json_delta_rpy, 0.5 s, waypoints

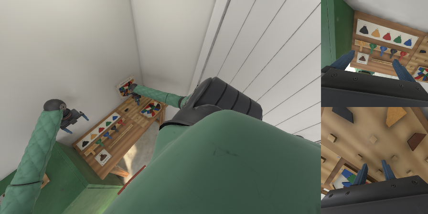R 716 -537 40, -1 0 -100, 79 -61 -1, 41. L 763 -35 262, 0 0 -100, 0 -100 0, 110. Base. Camera 106 -67 930, 34 -50 -80, -83 -57 1

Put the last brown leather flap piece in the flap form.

{"right": {"position": {"x": 107.8, "y": -41.3, "z": -0.7}, "rotation": {"roll": -0.2, "pitch": -0.1, "yaw": -37.5}}, "left": {"position": {"x": -0.1, "y": 0.1, "z": 0.0}}}
